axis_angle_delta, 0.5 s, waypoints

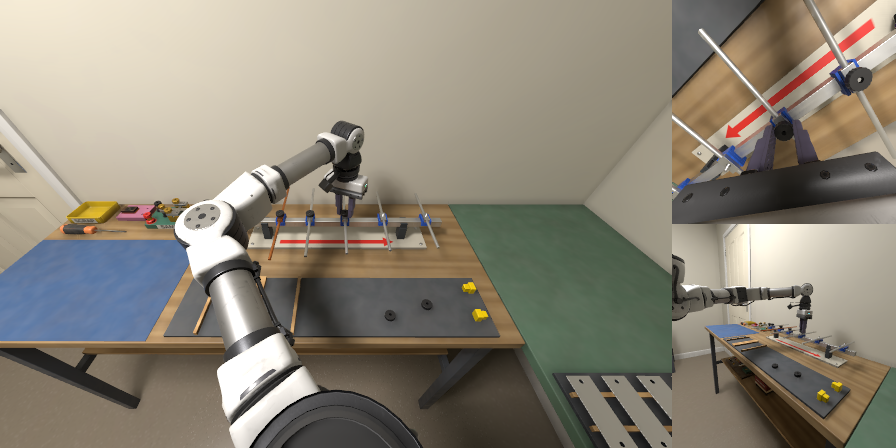R 817 -26 913, 0 0 -100, 42 91 -1, 25. Base. Head 0 42. Camera 254 0 1368, 74 0 -67, 0 -100 0

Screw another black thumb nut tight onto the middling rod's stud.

position: 0.0 0.0 0.0; rotation: -0.02 -0.02 1.00 12.2; gripper: 4.0
